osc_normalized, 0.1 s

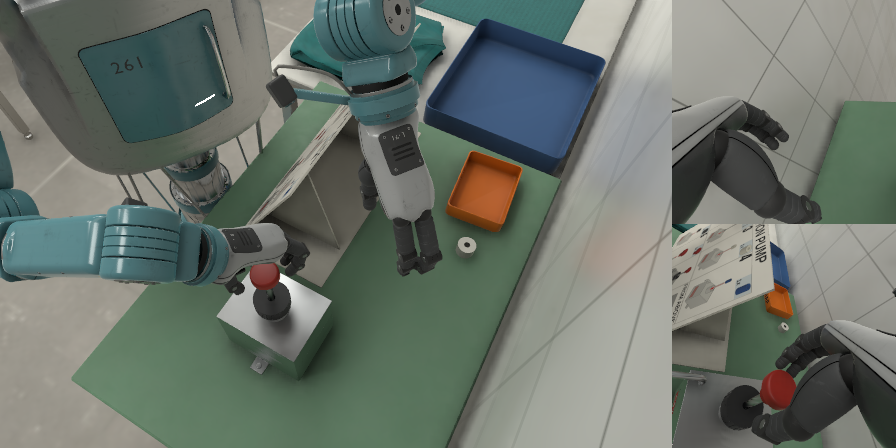R 493 0 229, 0 0 -100, 0 100 0, 56, tips 15 11 124, 24 83 126, 6 82 125. L 578 131 363, 0 0 -100, -100 5 0, 74, tips 15 -2 125, 21 -91 126, 4 -91 125. Base. Camera 798 -51 840, -46 24 -85, 48 88 -1

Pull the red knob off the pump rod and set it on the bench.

[0.000, 0.001, -0.012, 0.000, 0.000, 0.000, 0.15, 0.000, 0.035, 0.000, 0.000, -0.031, 0.000, 0.000, -0.032, 0.000, 0.000, 0.000, 0.000, 0.000, 0.000, 0.000, -0.55, 0.000, 0.000, 0.000, 0.000, 0.000, 0.000, 0.000, 0.000, 0.000, 0.000, 0.000, 0.000]
